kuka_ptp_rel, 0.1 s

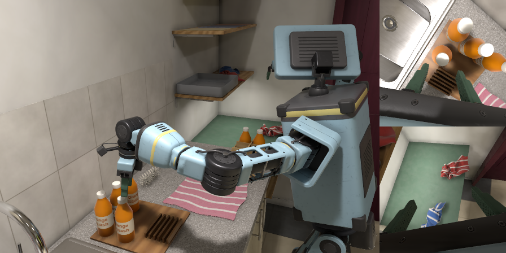R joints 19 121 11 109 87 -85 76, 407 -550 1284, 35 -50 -79, -82 -58 0, 110. L joints 123 76 -97 76 -94 94 -145, 462 614 1124, 13 9 -99, 57 -82 0, 55. Torso joints 491. Base. Camera -213 1161 1659, 56 -75 -36, -81 -59 -2

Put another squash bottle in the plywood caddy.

L: PTP_REL {A1 -1.51, A2 -0.22, A3 -0.31, A4 -1.05, A5 0.16, A6 -1.84, A7 -0.67}
